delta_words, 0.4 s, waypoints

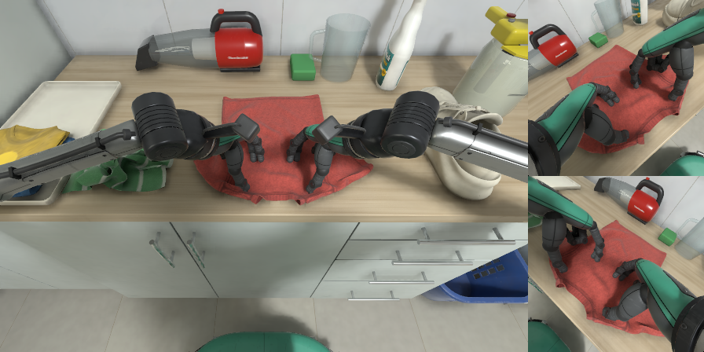R 76 391 308, -28 95 -11, -32 2 95, 65, tips 15 7 125, 24 86 125, 6 89 125, -10 40 66, -21 40 60. L -26 388 309, 30 95 -10, -26 -1 -96, 59, tips 15 -10 124, 24 -84 125, 7 -84 125, -10 -40 66, -21 -40 60. Base. Head 0 46. Camera 1293, 0 80 60, 100 0 0

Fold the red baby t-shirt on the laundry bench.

R up 25 tipaway 1 ccw 1 open 1t500500500i500499500m500496500r500501500l500500500 L up 24 tipaway 0 close 1t500500500i500500500m500501500r500500500l500500500 B500500500
